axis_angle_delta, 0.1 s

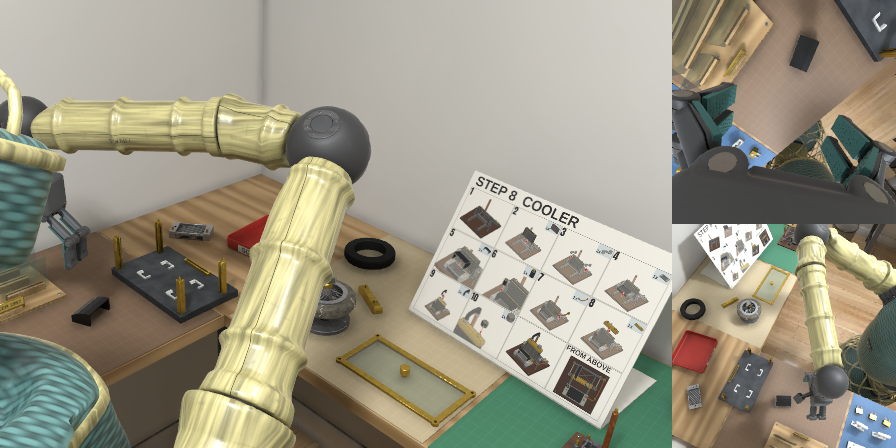R 531 230 172, 0 0 -100, -5 -100 0, 112. Camera -397 -453 820, 87 18 -47, 23 -97 6

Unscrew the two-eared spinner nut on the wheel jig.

position: 1.1 -2.4 0.1; rotation: 0.00 0.00 -1.00 15.5; gripper: 10.8
